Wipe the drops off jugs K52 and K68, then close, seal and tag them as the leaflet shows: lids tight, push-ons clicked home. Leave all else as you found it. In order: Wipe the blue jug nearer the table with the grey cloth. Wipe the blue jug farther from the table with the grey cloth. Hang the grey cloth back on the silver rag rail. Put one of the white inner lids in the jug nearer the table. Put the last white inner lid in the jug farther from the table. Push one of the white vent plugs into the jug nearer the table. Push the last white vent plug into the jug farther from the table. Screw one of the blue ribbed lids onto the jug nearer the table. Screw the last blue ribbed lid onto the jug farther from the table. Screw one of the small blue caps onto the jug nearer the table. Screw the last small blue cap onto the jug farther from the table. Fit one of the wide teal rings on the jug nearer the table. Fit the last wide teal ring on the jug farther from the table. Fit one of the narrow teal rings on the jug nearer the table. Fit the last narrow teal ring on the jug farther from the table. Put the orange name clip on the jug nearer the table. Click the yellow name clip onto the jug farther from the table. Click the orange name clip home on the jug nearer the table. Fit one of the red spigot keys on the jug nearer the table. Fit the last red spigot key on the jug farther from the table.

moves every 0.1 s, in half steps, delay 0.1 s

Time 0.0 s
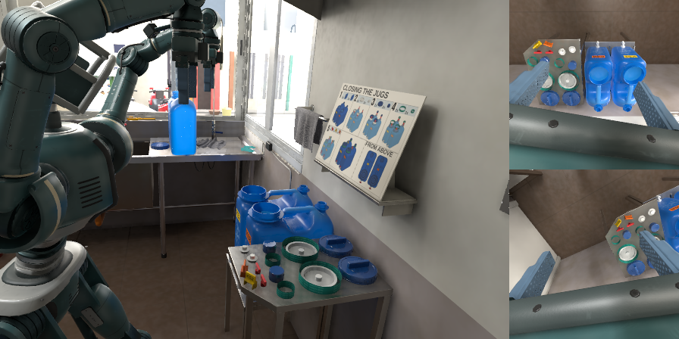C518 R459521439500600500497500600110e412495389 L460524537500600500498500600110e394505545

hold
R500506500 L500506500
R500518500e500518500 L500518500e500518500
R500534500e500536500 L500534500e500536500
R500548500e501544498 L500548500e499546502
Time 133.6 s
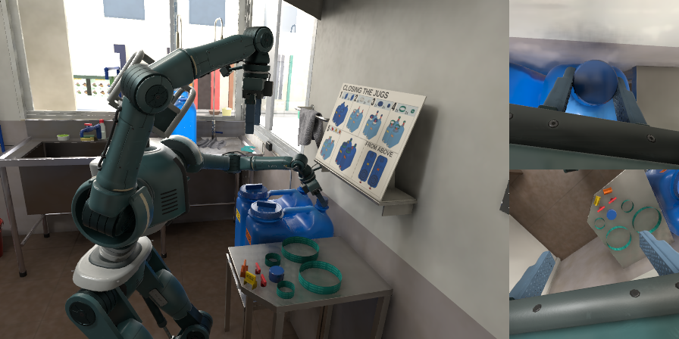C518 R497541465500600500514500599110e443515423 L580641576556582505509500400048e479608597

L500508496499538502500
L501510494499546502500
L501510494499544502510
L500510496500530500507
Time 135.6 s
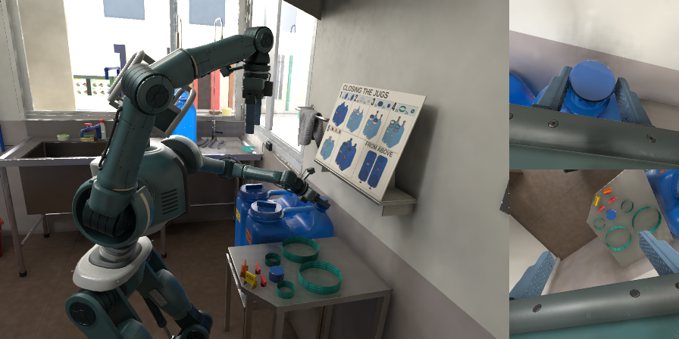C518 R498540466500600500514500599110e443515423 L584641577581554523527500404056e474615598

L508498515
L486498513
L469500504
L460502495
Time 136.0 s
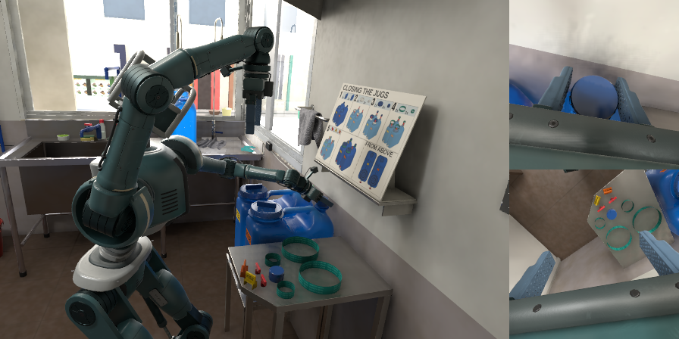C518 R498541465500600500514500599110e443515423 L584640579581554521525499403055e472614600

L461502493
L477500483
L496500473
L518500478500500500500
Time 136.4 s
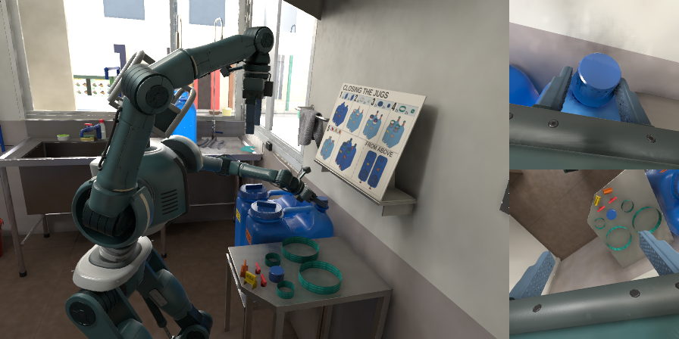C518 R497540465500600500514500599110e443515423 L578641576581554521526499403055e469614602

L533502493
L542502497
L542500497
L527500505
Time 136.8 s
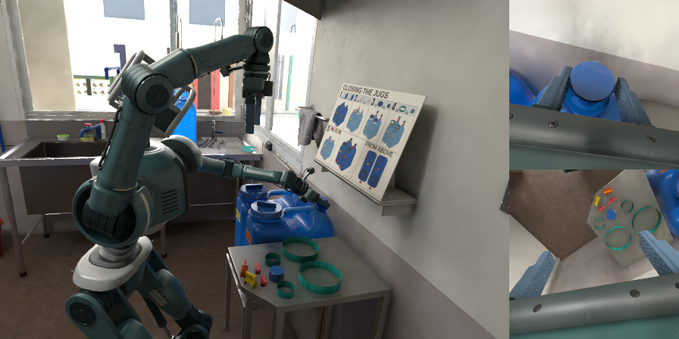C518 R497540465500600500514500599110e443515423 L584641577581554523527500404056e474616598

L508500515
L484500514
L469502504
L463500494
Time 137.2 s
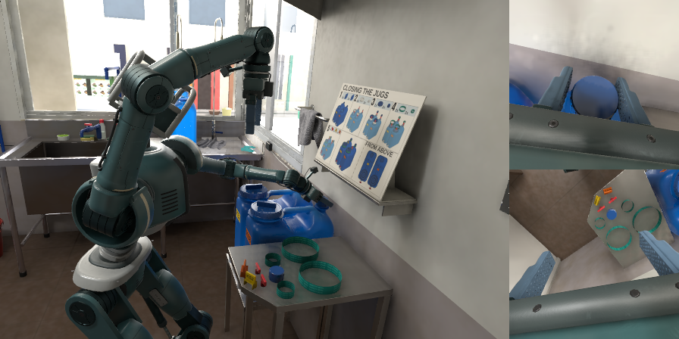C518 R498541465500600500514500599110e443515423 L584641578581554521525499403055e471615600

L462500491
L477500483
L496500473
L518500478
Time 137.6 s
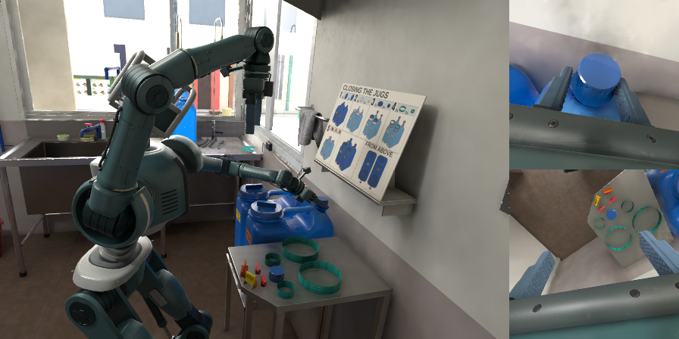C518 R497540465500600500514500599110e443515423 L578641576581554522526500403055e469615601

L533500493
L542500497
L542500497
L531500493
